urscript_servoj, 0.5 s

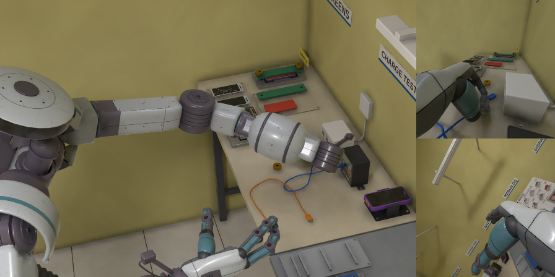R joints 46 56 16 130 -100 40 -90, 636 -289 502, 31 95 8, 95 -31 5, 119, tips 21 -14 152, 30 130 154, 6 130 155. L joints 103 31 -84 54 32 -115 161, 889 490 27, 24 51 -82, 70 -68 -22, 0, tips 24 -49 134, 28 -66 136, 9 -55 92. Torso joints 390. Base. Camera 668 -1231 1483, -7 78 -63, 100 3 -7
servoj([0.7975, 0.9733, 0.2851, 2.2604, -1.7396, 0.6949, -1.5670]) # right
rq_move(0) # right
set_thumb([0.021, -0.014, 0.152]) # right
set_index([0.030, 0.130, 0.154]) # right
set_middle([0.006, 0.130, 0.155]) # right
servoj([1.7978, 0.5365, -1.4591, 0.9414, 0.5656, -2.0075, 2.8054]) # left
rq_move(255) # left
set_thumb([0.024, -0.049, 0.134]) # left
set_index([0.028, -0.066, 0.136]) # left
set_middle([0.009, -0.055, 0.092]) # left
set_torso([0.390])
set_base([0.000, 0.000, 0.0000])

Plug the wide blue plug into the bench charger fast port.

servoj([0.7978, 0.9733, 0.2849, 2.2615, -1.7409, 0.6951, -1.5654]) # right
servoj([1.7862, 0.5600, -1.4117, 0.9540, 0.5899, -1.9750, 2.8382]) # left
rq_move(241) # left
set_thumb([0.024, -0.036, 0.134]) # left
set_index([0.026, -0.080, 0.135]) # left
